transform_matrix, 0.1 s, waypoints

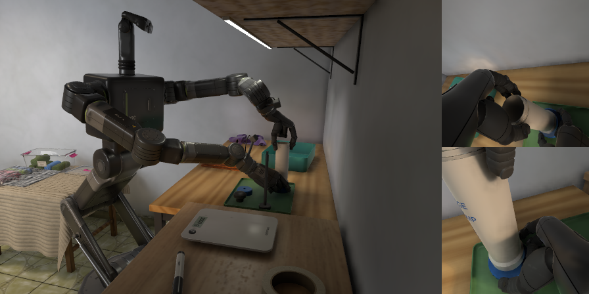R 621 198 20, 15 68 -72, 98 -22 0, 44, tips 15 7 125, 16 87 126, 6 45 63, -10 43 56, -22 42 51. L 623 207 176, 1 0 -100, -56 -83 -1, 45, tips 15 -17 125, 24 -77 126, 6 -78 126, -10 -40 66, -22 -39 59. Base. Camera 1055 -818 437, -55 80 -24, 82 57 1
right matrix: 0.158 0.976 0.147 0.621 0.698 -0.216 0.683 0.198 0.699 -0.005 -0.715 0.020; gripper: 0.044; thumb: 0.015 0.007 0.125; index: 0.016 0.087 0.126; middle: 0.006 0.045 0.063; ring: -0.010 0.043 0.056; little: -0.022 0.042 0.051
left matrix: 0.825 -0.565 0.007 0.623 -0.565 -0.825 0.002 0.207 0.004 -0.006 -1.000 0.176; gripper: 0.045; thumb: 0.015 -0.017 0.125; index: 0.024 -0.077 0.126; middle: 0.006 -0.078 0.126; ring: -0.010 -0.040 0.066; little: -0.022 -0.039 0.059
base: 0.000 0.000 0.000

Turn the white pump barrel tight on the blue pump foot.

right matrix: 0.156 0.977 0.148 0.621 0.706 -0.215 0.674 0.198 0.690 -0.001 -0.724 0.019; gripper: 0.029; thumb: 0.017 0.037 0.121; index: 0.017 0.057 0.122; ring: -0.010 0.044 0.055
left matrix: 0.825 -0.565 0.006 0.623 -0.565 -0.825 0.003 0.207 0.003 -0.006 -1.000 0.176; gripper: 0.029; thumb: 0.015 -0.026 0.123; index: 0.024 -0.072 0.125; middle: 0.006 -0.073 0.124; ring: -0.010 -0.039 0.066; little: -0.021 -0.039 0.058
base: 0.000 0.001 0.000
